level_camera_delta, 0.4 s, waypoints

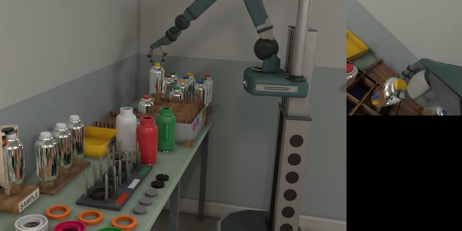R -66 368 2246, -2 100 0, -96 -2 27, 27, tips 15 25 124, 24 66 125, 7 67 125. Base. Camera 689, 1 27 96, 100 -4 0

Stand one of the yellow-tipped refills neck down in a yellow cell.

R499580501500500500485t502518495i499492498m499492497 B500500500
